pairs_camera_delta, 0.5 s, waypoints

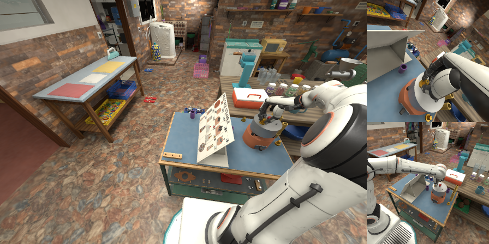R 477 -16 714, 0 68 74, -20 -72 66, 8, tips 21 49 176, 34 81 178, 8 76 177, -15 61 80, -31 60 72. Base. Camera 730, 0 -71 -70

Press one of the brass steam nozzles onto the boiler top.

position x=+0 y=+4 z=+3 rotation rx=-0.2 ry=-0.1 rz=+0.0 grip=-8 thumb thumb_x=+3 thumb_y=+21 thumb_z=-7 index index_x=-4 index_y=-13 index_z=-5 middle middle_x=+0 middle_y=-8 middle_z=-5 ring ring_x=+0 ring_y=+0 ring_z=+0 little little_x=+1 little_y=+0 little_z=+0 | base forward=+0 left=+0 turn_left=+0.0
